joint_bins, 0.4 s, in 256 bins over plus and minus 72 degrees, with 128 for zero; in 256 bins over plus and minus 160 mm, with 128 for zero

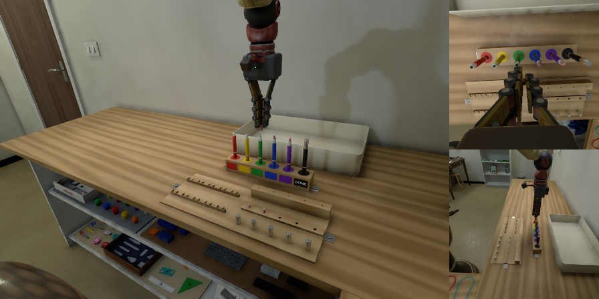R joints 6 45 15 65 0 55 5, 768 -76 191, 0 -1 -100, -19 -98 1, 5. Torso joints 293. Base. Camera 100 -235 436, 83 35 -44, 36 -93 -7

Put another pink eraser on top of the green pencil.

126 133 126 122 128 132 130 0 128 128 128 128
